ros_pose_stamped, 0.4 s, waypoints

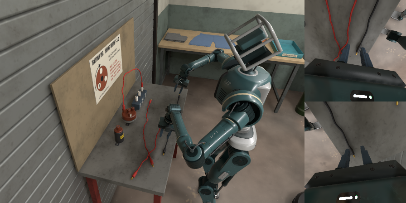R 411 -324 85, 20 -5 -98, 97 -13 21, 32. L 411 188 96, 18 2 -98, -98 -11 -19, 32. Base. Camera 274 1080 1012, 19 -78 -60, -97 -25 2
right_pose: {position: {x: 0.4112, y: -0.3239, z: 0.0851}, orientation: {x: 0.750, y: 0.653, z: 0.062, w: 0.084}}
right_gripper: {position: 0.0324}
left_pose: {position: {x: 0.4105, y: 0.1883, z: 0.0959}, orientation: {x: -0.741, y: 0.665, z: -0.062, w: 0.070}}
left_gripper: {position: 0.0322}
base: {forward: 0.0000, left: 0.0000, turn_left: 0.000}

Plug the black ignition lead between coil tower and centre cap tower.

right_pose: {position: {x: 0.3953, y: -0.3616, z: 0.0605}, orientation: {x: 0.702, y: 0.691, z: -0.061, w: 0.162}}
left_pose: {position: {x: 0.3946, y: 0.2230, z: 0.0644}, orientation: {x: -0.705, y: 0.688, z: 0.063, w: 0.160}}
base: {forward: 0.0002, left: 0.0001, turn_left: 0.000}
